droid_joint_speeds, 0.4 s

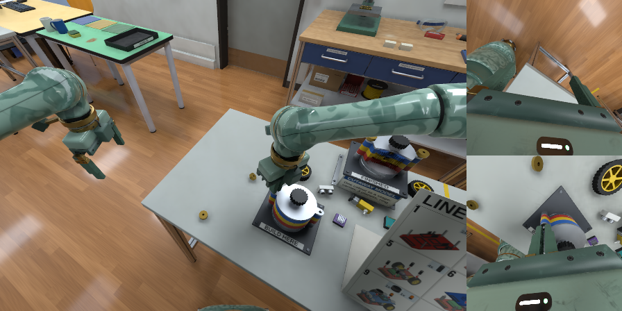R joints 98 31 -110 111 110 -85 75, 416 -112 113, -1 1 -100, 49 -87 -1, 5. L joints 72 58 -67 97 115 -113 -20, 490 341 149, 1 0 -100, 100 -6 1, 110. Torso joints 337. Base. Head 0 50. Camera 143 1 569, 64 0 -77, 0 -100 0

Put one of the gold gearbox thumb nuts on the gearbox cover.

[0.06, -0.02, -0.08, 0.00, 0.02, 0.07, 0.66, 1.00, 0.00, 0.00, 0.00, 0.00, 0.00, 0.00, 0.00, 0.00, 0.000, 0.000, 0.000, 0.000, 0.00, 0.00]
